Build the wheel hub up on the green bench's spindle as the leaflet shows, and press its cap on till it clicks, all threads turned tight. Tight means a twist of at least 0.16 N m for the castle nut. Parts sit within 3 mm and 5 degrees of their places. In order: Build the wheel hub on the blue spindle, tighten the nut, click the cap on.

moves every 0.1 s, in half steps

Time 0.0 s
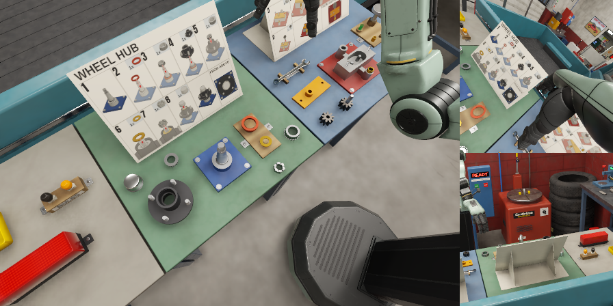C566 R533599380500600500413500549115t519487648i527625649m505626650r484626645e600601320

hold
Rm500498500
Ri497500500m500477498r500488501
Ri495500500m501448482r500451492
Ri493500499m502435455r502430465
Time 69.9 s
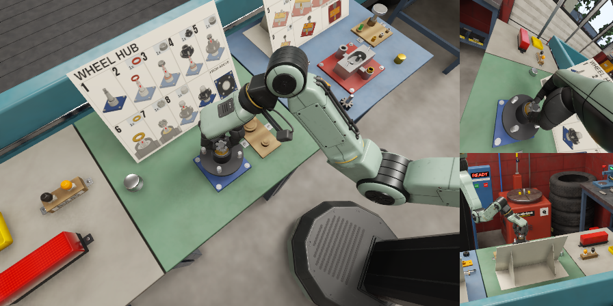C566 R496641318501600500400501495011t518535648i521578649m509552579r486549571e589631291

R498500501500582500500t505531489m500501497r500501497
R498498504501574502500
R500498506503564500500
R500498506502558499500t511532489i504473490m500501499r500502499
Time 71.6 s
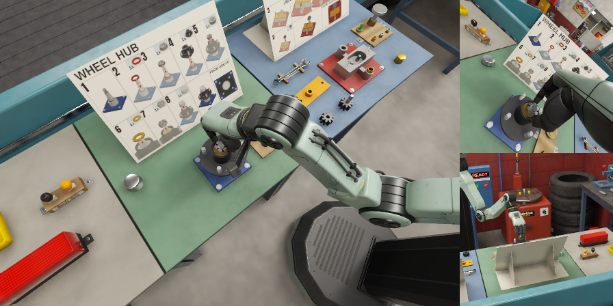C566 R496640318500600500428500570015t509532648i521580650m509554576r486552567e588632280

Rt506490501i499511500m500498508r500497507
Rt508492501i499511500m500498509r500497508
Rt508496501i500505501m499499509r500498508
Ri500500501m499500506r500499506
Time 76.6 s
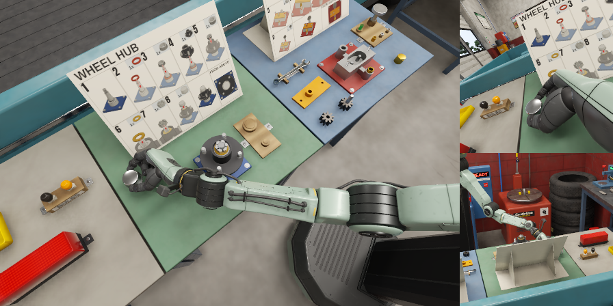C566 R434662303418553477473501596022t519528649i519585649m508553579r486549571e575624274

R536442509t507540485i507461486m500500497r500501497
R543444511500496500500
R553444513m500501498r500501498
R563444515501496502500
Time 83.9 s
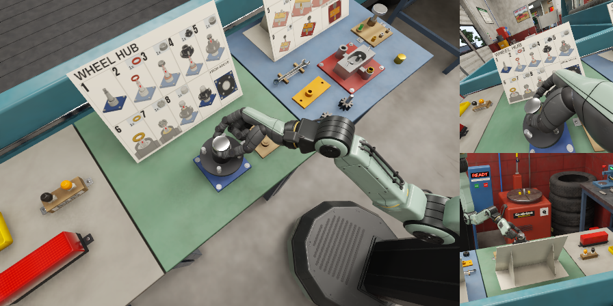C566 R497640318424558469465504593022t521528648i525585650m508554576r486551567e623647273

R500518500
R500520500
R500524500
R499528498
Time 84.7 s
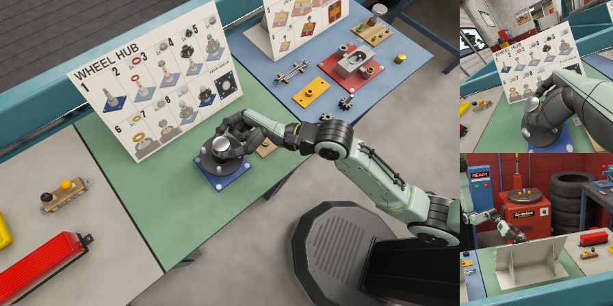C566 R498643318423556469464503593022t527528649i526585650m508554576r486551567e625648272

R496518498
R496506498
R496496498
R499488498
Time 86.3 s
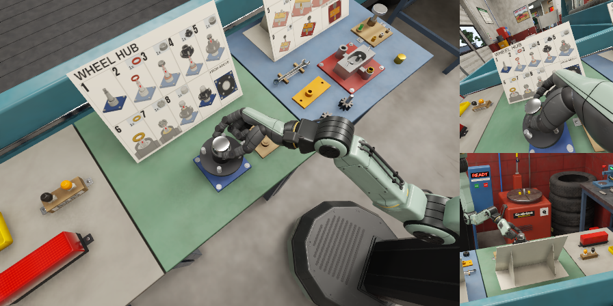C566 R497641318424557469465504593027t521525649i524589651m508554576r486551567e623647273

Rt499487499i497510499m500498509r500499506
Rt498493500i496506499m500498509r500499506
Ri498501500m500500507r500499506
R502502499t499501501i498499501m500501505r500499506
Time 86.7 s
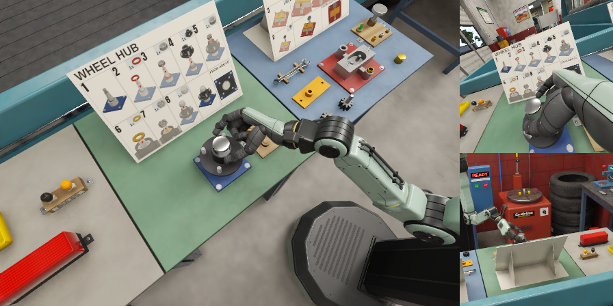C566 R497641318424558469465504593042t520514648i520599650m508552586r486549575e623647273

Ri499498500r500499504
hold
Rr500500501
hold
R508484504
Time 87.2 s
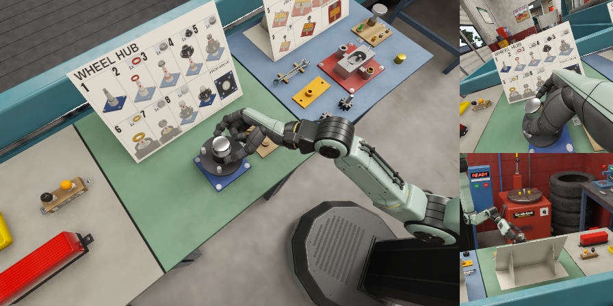C566 R498641318424558469465504593041t519515649i519597650m508553589r486549580e623648273

R526458509
R543436516
R548424520
R551422520
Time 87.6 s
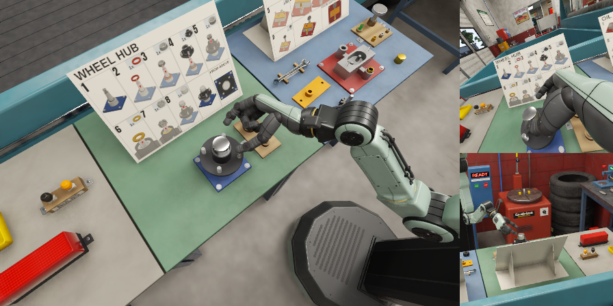C566 R506628321424557469465504594041t519515649i519597650m508553589r486549580e623647275

R552426519
R551440520
R545462519
R532482513
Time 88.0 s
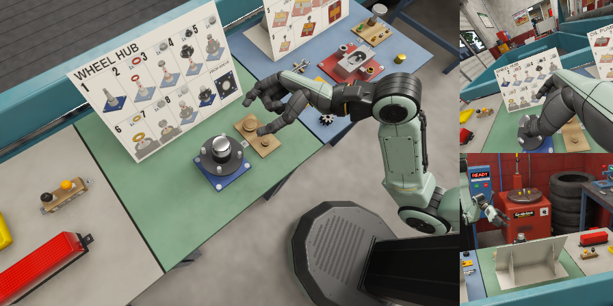C566 R517616325424557469465504594041t519515649i519597650m508553589r486549580e621646279

R514494504
R503500500
hold
hold
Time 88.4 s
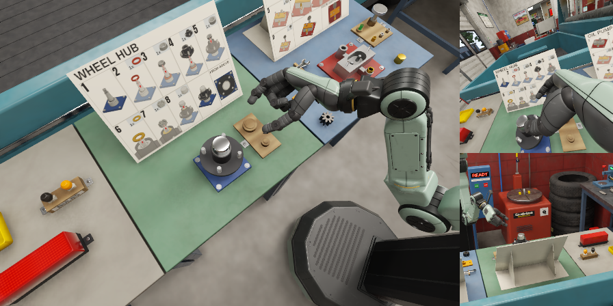C566 R519615326424558469465504593041t519515649i519597650m508553589r486549580e622646279

hold
hold
hold
hold
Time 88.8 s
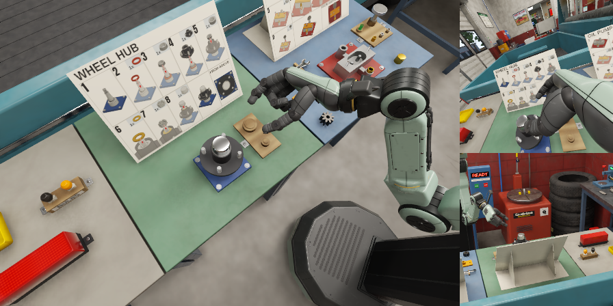C566 R519615326424558469465504593041t519515649i519597650m508553589r486549580e622646279

hold
hold
hold
hold
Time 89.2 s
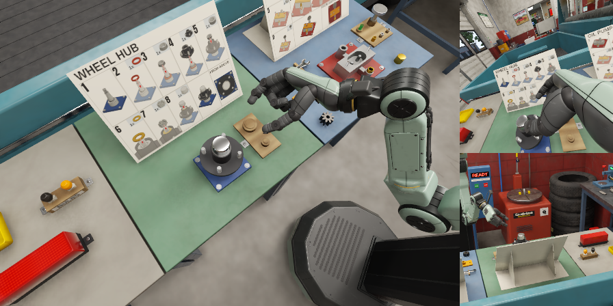C566 R519615326424558469465504593041t519515649i519597650m508553589r486549580e622646279

done
